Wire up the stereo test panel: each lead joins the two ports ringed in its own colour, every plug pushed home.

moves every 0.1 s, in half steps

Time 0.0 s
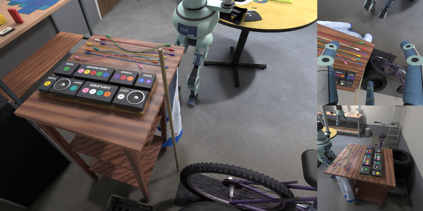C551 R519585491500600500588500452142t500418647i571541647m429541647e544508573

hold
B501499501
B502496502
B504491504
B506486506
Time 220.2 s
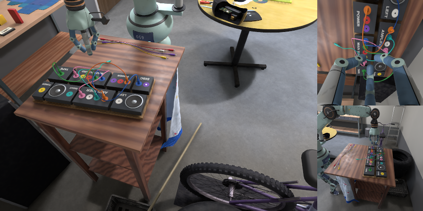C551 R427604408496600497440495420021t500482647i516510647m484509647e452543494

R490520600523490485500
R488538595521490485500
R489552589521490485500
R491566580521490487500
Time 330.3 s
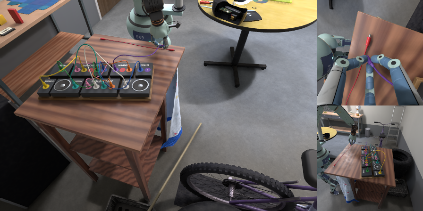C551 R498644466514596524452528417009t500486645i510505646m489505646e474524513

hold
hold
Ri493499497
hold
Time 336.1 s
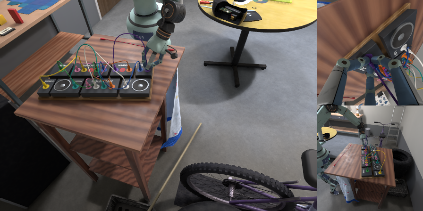C551 R479641421454587481420450468006t500490643i509506645m490506645e484536499

R500502500t500498500i501501500m499501500
R500496500t500497500i503502500m497502500
R500470502
R500440502
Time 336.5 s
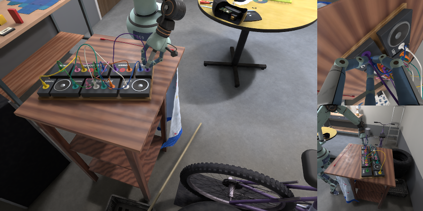C551 R479636421454587481420450468013t500487643i512508645m487508645e484535501

R500418506t500499501i503501500m498501500
R500408508t500496502i504502501m497502501
R500412508t500495502m497502501
R498428508t500495502i503501501m497501501
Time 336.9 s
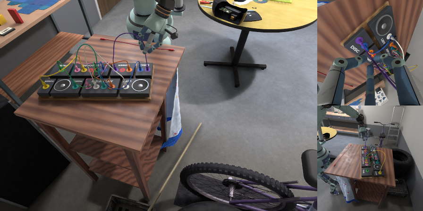C551 R479617423454587481419450468020t500483645i516510646m484510646e481528509

R498458506
R500486502
Rt500499501
hold
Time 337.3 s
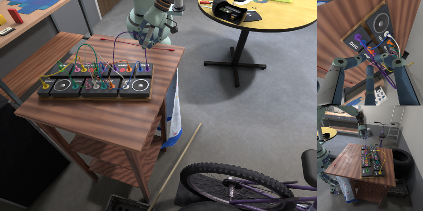C551 R479614423454587481419450468023t500480647i517510646m483510646e481526511

hold
hold
R498474502504490500500t500501500
R496442504508480500500t500504498i496497498m504498498
R489420509512472501500t500501500i501500500m499500500
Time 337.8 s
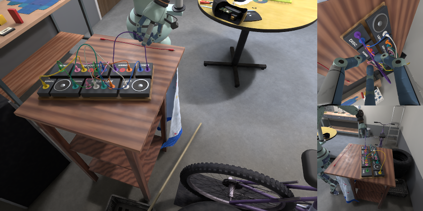C551 R479610424455587481421451463023t500481647i517510646m483510646e479524514

R483412517518466499500t500504498i495497498m505497498
R474412528520458499500t500507497i491495496m509495496
R465420542522454501500t500510496i488493494m512493494
R452436557524450501500t500496502i504503502m496502502
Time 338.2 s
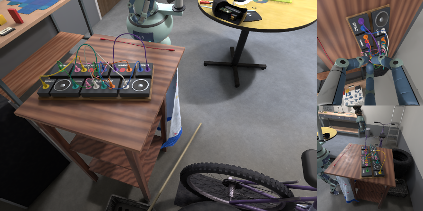C551 R473589430461590480439459432004t500489643i508504642m492505642e474517525

R444454567524448499500
R437474572524450499500
R435492574524454501500
R435506574522456501500m499501501
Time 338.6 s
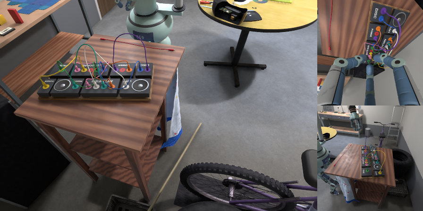C551 R460582446468593483470473408020t500482646i516509646m485509646e467510542

R437516572520458499500
R435526574520458499500i500500501
R437534572520460501500
R440540570520460501500
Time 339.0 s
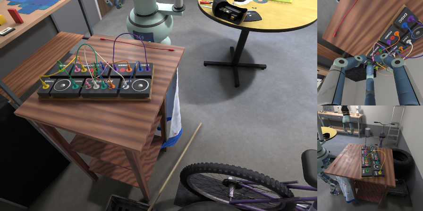C551 R448587460473595486497485401021t500481646i516510647m484509646e465508555

R444544567518462501500
R446548565518464501500
R446552565518464501500
R446558563518464501500
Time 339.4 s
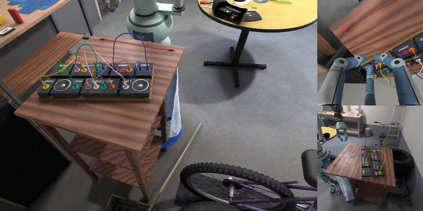C551 R434599477477597493529500404021t500481646i516509647m484509647e468508561

R448562561518464501500
R450566557518464501500
R453568555518462501500
R457574551518460501500
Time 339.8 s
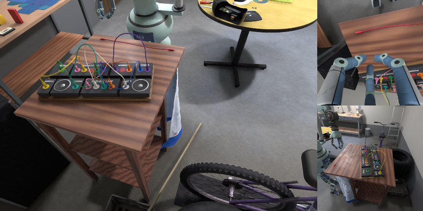C551 R423613491478597499554512417021t500481646i516509647m484509647e469508559

R459576548518460501500
R463578540518460501500
R470582536520458501500
R478574527518462501500
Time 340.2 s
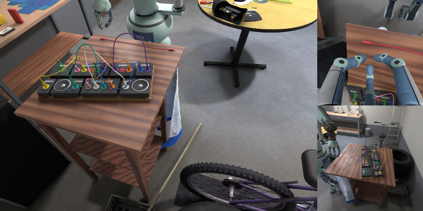C551 R416629499477597505574520436021t500481646i516509647m484509647e464509549

R485566519516466501500
R491556509514470501500
R496542504510476501500
R498522500
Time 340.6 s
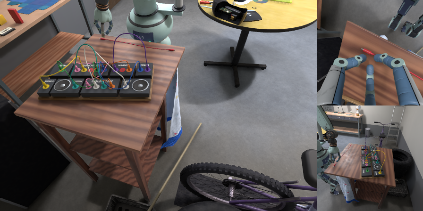C551 R413643503475596511588527462021t500481646i516509647m484509647e457512538

R500508500502496502500
hold
hold
R490508505
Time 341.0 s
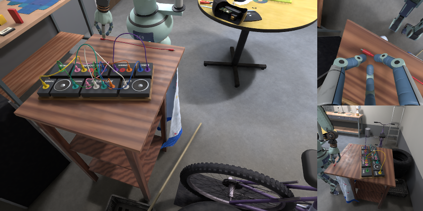C551 R412644503474596511589528464021t500481646i516509647m484509647e457513537

R481518509498500500500
R486520507
R494518502
R500520500
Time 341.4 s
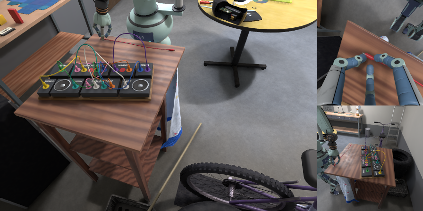C551 R410648504474596510589528463021t500481646i516509647m484509647e454514534

R500520500
R496512502
R494504502
R492504502i501500500
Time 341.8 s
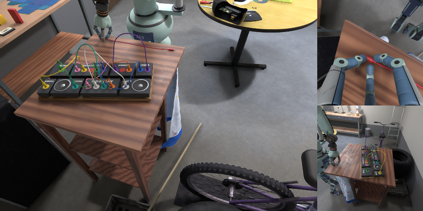C551 R409651505474596510589528463020t500482646i515509646m484509646e453515532

R490504501t500499501
R492504502
Rt500498501
Rm499500501
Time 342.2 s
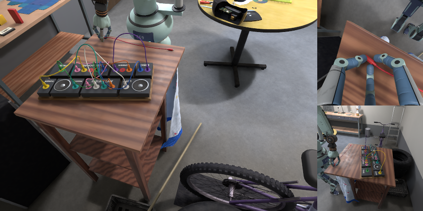C551 R408651505474596510589528463019t500483646i515509646m485509646e452515532

Rt500497502i502501501
R500504500500500498500
Rm498501501
hold
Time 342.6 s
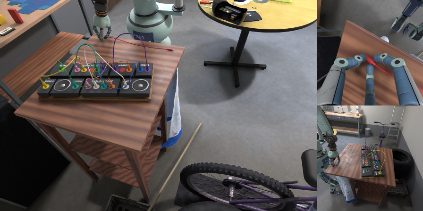C551 R408651505475596510589527463020t500481647i516509646m485509647e452515532

R498504500t500500501i497498500m504498500
R496504502t500501500i496498500
R494504502500498500500i496498500m504497500
R494504502i499500500m505497500
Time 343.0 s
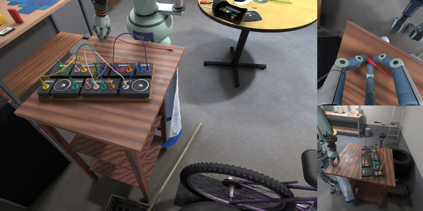C551 R407651505474596510589527464015t500483646i513508647m488507647e452515532

R494504502t500499500i501500500
hold
R496500502t500503499i495497498m504498498
R496494502t500507498i491495496m507496496
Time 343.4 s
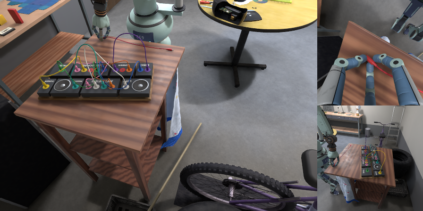C551 R407651505475596510589527464013t500483646i514508647m490505647e452515532

R498484500t500505498i492496496m506497496
R500468500t500503499i494497498m505498497
R500458500i495498498
R500472500m506499497
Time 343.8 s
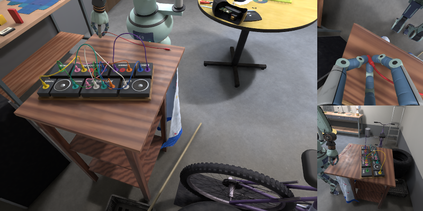C551 R406645505474596510589527464009t500486646i512506646m491504646e455513537

R500490500
Ri494498497
hold
hold
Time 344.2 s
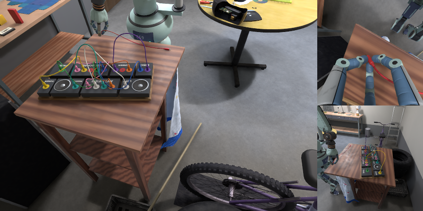C551 R406643505475596510589527464009t500486646i512506646m491504646e456513538

hold
R505486482496504494500t500504498i492496496m509498496
R510470465493508488500t500509496i485493492m515495491
R515458453489510483500t500513493i480490487m520492486
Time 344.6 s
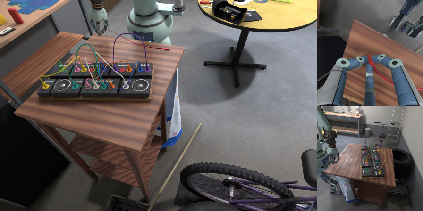C551 R408640501479597508589522461008t500487645i511506646m491504646e457512539

R520454443487512481500t500513493i479489486m521491486
R526458435485514479500i479489486m521491486
R532464432483514477500t500513493i478488485m522491485
R538470430483516477500
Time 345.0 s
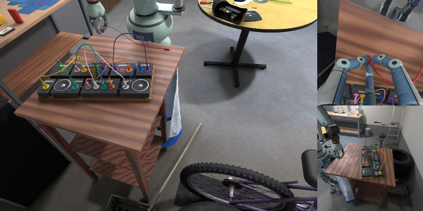C551 R413632489492600500587507452006t500488645i511506645m492503645e458512541

R544478435483516477500m523492485
R548484437483514477500
R552486437483514477500
R554488439483514477500
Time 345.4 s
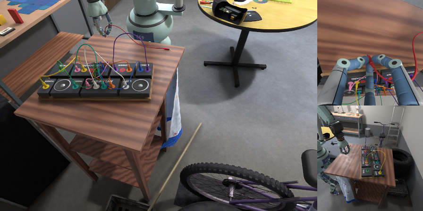C551 R425627473510599486580484442006t500488645i511506645m492503645e457512539

R554488439483514477500
R552492437483516477500i477489484m523493485
R550494435483516477500
R546498433485514479500
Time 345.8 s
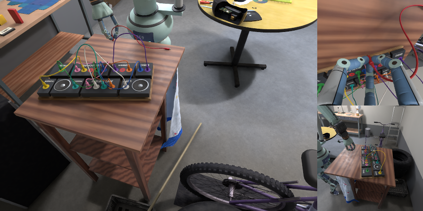C551 R437624458524593473568464437006t500489644i511506645m492503645e457513535

R542504430487510483500
R536516428493506490500
R533526426
R524532427i477488484m524494485
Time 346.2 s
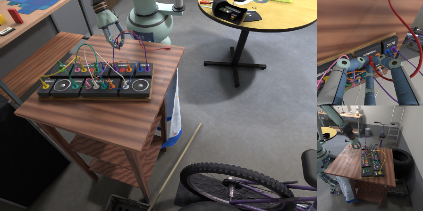C551 R445627442530589466562455436006t500489644i511506645m492503645e455517526

R518534431
R512532435
R503528444
R499522454t500514492i478487485m522488485
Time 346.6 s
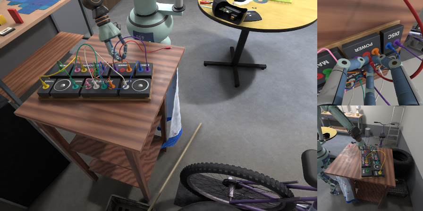C551 R448633427530589466562455436006t500489644i511506645m492504645e453525514

R498514466
R499508484
R498502496
Rt500512494i481489488m520492487
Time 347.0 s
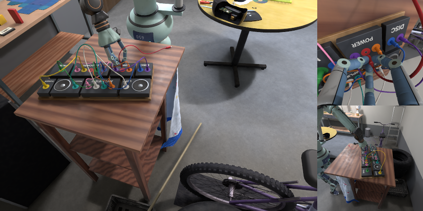C551 R448635423530589466562455436005t500489645i510506645m492502645e452527510

R500500500t500509495i484491490m516494490
hold
hold
hold
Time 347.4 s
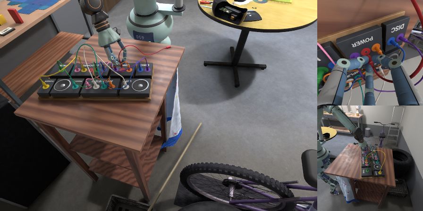C551 R448635423530589466562455436006t500488645i511506645m492502645e452527510

hold
hold
hold
hold
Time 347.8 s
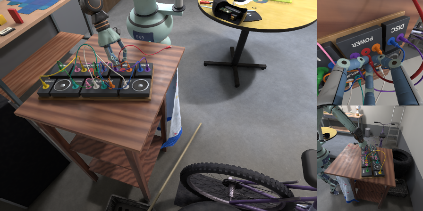C551 R448635423530589466562455436006t500488645i511506645m492502645e452527510

hold
hold
hold
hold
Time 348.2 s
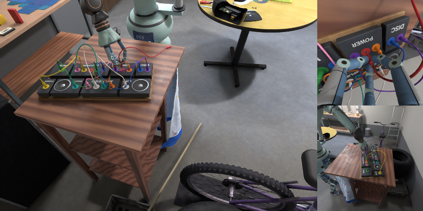C551 R448635423530589466562455436006t500488645i511506645m492502645e452527510

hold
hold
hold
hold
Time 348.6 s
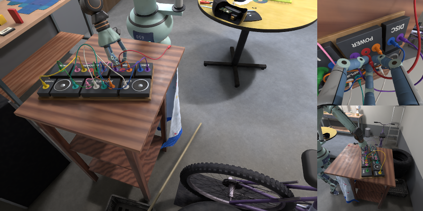C551 R448635423530589466562455436006t500488645i511506645m492502645e452527510

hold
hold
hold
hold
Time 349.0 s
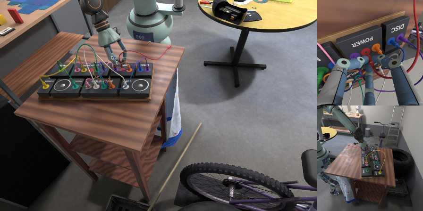C551 R448635423530589466562455436006t500488645i511506645m492502645e452527510

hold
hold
R502506500504502508500
R504512500505502514500
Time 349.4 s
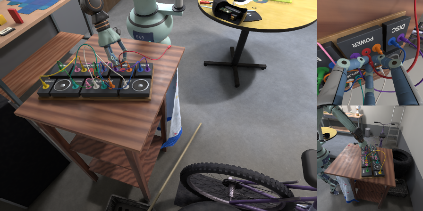C551 R448636423528590467562457435006t500488645i511506645m492502645e453527510

hold
hold
hold
hold
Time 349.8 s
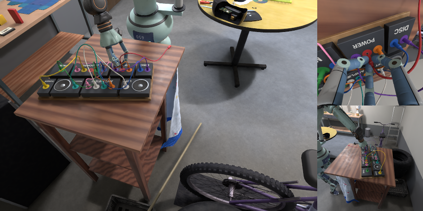C551 R448637423524592468564460434006t500488645i511506645m492502645e453527510

hold
R500504500498502500500
R500506498496502500500
R500506498
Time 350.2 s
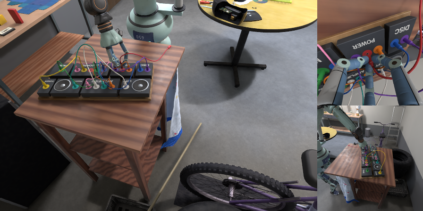C551 R448637423524591466563459434006t500488645i511506645m492502645e453527510

R500508498498500500500
R500510498
R500508498
R500506500t500512494i482489489m518492488
